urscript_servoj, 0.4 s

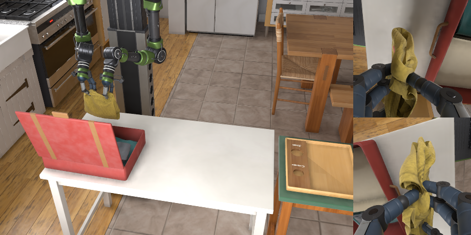R joints -30 -8 125 -18 -77 -142, 432 -42 199, 6 16 -99, -99 14 -3, 2, tips 0 2 142, 12 22 144, -12 20 147. L joints -25 -8 124 -15 -76 -147, 445 62 198, 6 -15 -99, 99 11 4, 5, tips 0 -2 142, 12 -27 145, -12 -21 146. Torso joints 713. Base. Camera 2033 859 1232, -80 -21 -56, -24 97 -1
servoj([-0.5169, -0.1397, 2.1734, -0.3190, -1.3510, -2.4723]) # right
rq_move(251) # right
set_thumb([0.000, 0.002, 0.142]) # right
set_index([0.012, 0.022, 0.144]) # right
set_middle([-0.012, 0.020, 0.147]) # right
servoj([-0.4388, -0.1353, 2.1660, -0.2557, -1.3189, -2.5703]) # left
rq_move(246) # left
set_thumb([0.000, -0.002, 0.142]) # left
set_index([0.012, -0.027, 0.145]) # left
set_middle([-0.012, -0.021, 0.146]) # left
set_torso([0.713])
set_base([0.000, 0.000, 0.0000])

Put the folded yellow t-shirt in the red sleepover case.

servoj([-0.5000, -0.0744, 2.2296, -0.3083, -1.4572, -2.5168]) # right
rq_move(255) # right
set_thumb([0.000, 0.023, 0.127]) # right
set_index([0.012, 0.007, 0.139]) # right
set_middle([-0.012, -0.008, 0.135]) # right
servoj([-0.4298, -0.0642, 2.2191, -0.2474, -1.4322, -2.6109]) # left
rq_move(255) # left
set_thumb([0.000, -0.023, 0.127]) # left
set_index([0.012, -0.008, 0.140]) # left
set_middle([-0.012, 0.006, 0.135]) # left
set_base([0.000, 0.000, -0.0001])
